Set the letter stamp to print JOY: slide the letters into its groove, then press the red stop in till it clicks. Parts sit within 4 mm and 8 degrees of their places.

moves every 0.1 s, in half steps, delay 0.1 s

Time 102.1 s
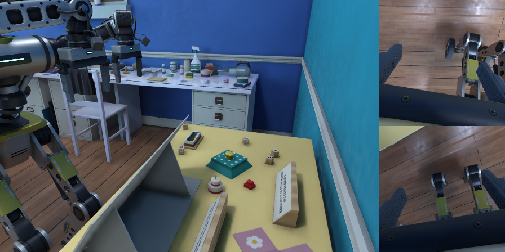C523 R435553424500600500448500414110e384508374 L445560506500600500448500414110e419516573

hold
R495506493500496500500
R487518484500488500460
R467542462500470500460
R441568434500450500460
R432582422500442500467
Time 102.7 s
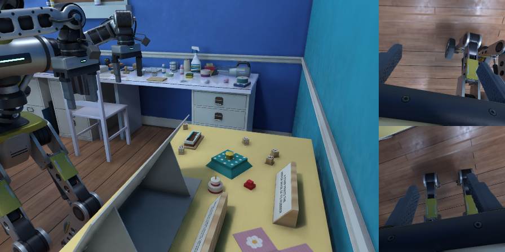C523 R428562416500600500469500405040e378514364 L445560506500600500448500414110e419516573

R437584429500446500500
R457570451500462500500e453536455
R479546476501480502500
R493522494
hold
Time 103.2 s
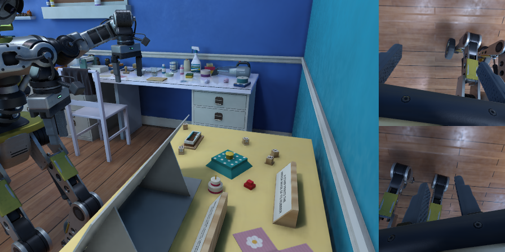C523 R418578405500600501498501400037e368523353 L445560506500600500448500414110e419516573

hold
hold
B501500503
B505500510
B511500520
B517500531
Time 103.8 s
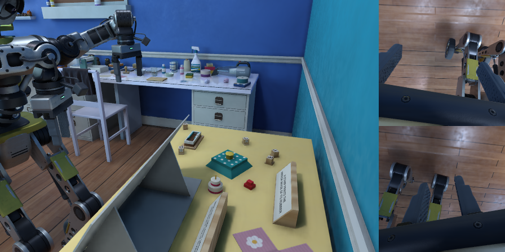C523 R422578406500600500501500400037e373523352 L445560508500600500451500413110e418516574

R503502501 B522501541
L501500502 B526501549
B530502557
B534502564
B537502569
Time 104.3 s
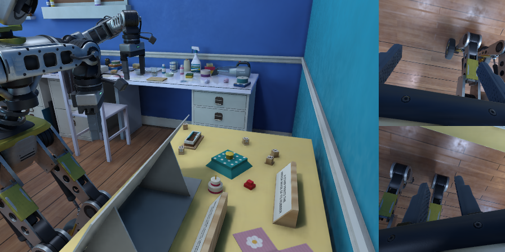C523 R446578416500600500520500402037e409523354 L449560521500600500469500405110e409516580

L498500501 B539503573
L498500501 B540503577
R501500502 B541503579
B542503579
B541503577
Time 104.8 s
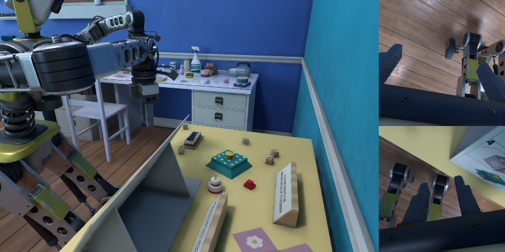C523 R478578439499600500548500412037e460523369 L450560540500600500498500400110e394516585

B540503575
B538503572
B535502567
B531502561
B528501553
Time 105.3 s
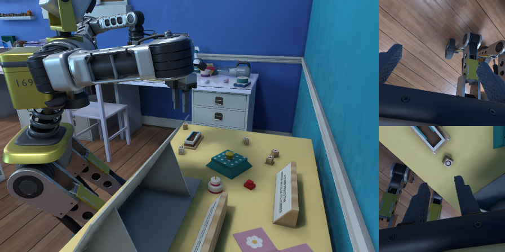C523 R499578467499600500569500428037e501523395 L445560558500600500524500403110e380516586

B524501545
B519501536
R499498498 L500500500 B514501527
B509500517
R501500497 L502500499
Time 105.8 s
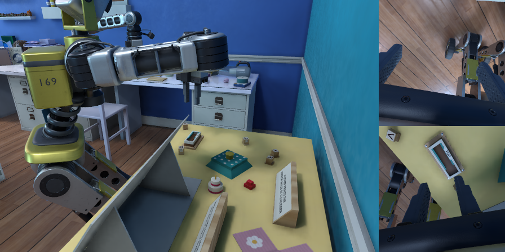C523 R506578482499600500578500437037e516523410 L442560565500600500536500407110e374516585

hold
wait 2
R500500500
hold
hold
R513500495500496500500
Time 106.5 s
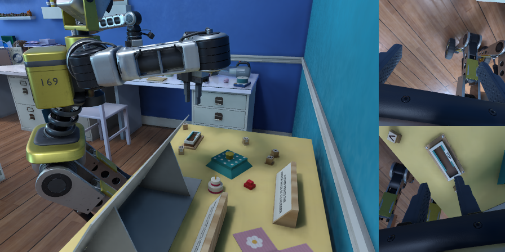C523 R507578482499600500578500437037e517523411 L442560565500600500537500407110e373516585

R531500487500490500500
R564500471500478500500
R594500456500464500500
R614500447500458500500
R622504444500456500500
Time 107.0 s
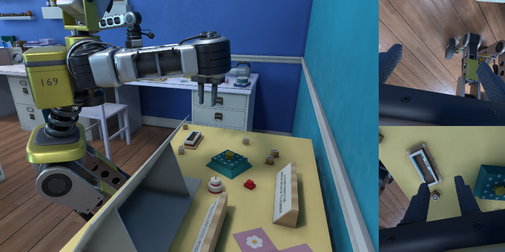C523 R526578473499600500591501458037e516525402 L442560565500600500537500407110e373516585

R622516444501456497500
R622534444501454497500e498516486
R624560443499454498500e501520502
R623582446499456498500
R613588450499458498500
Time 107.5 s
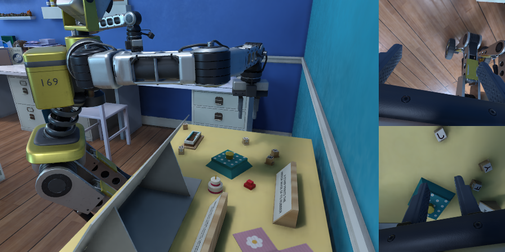C523 R560590457499600500600501498037e516532400 L442560565500600500537500407110e374517585

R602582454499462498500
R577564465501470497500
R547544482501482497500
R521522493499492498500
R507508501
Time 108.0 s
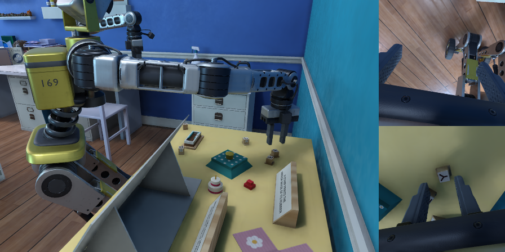C523 R577605449499600500598501521037e517540410 L442560565500600500537500407110e373517585

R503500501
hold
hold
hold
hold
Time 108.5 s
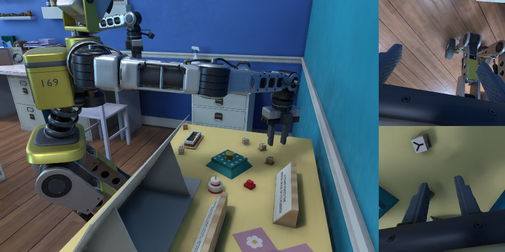C523 R578605449500600500598500521037e517540411 L442560565500600500537500407110e374517585

hold
R492492512500498500500
R482484529500496500500
R466486558502494499500
R454498576502492499500e503492518
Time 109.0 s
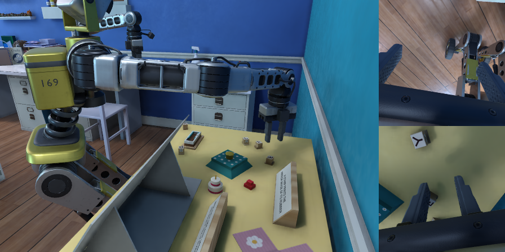C523 R573603456500600500597500524037e518539411 L442560565500600500537500407110e374517585

R462510564500494500500
R475514539500496500500
R488512518
R498504505
hold
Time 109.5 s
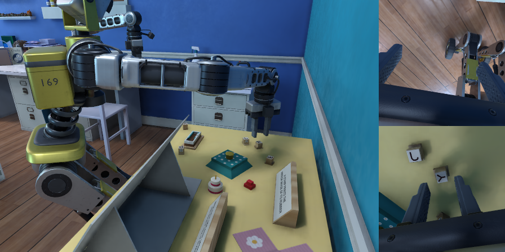C523 R568605466500600500596500527037e518539415 L442560565500600500537500407110e373516585

hold
R500504500
R500510500
R501520502
R501528502
R498532501
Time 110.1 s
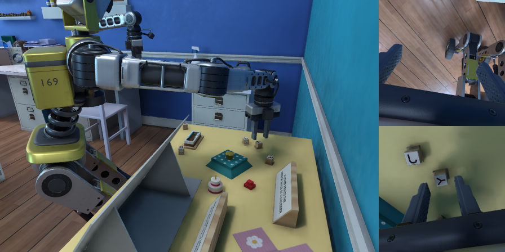C523 R568609466500600500596500527037e517541416 L442560565500600500537500407110e373516585

R498530501
R500522500
R502512499
R500506500
R500502500
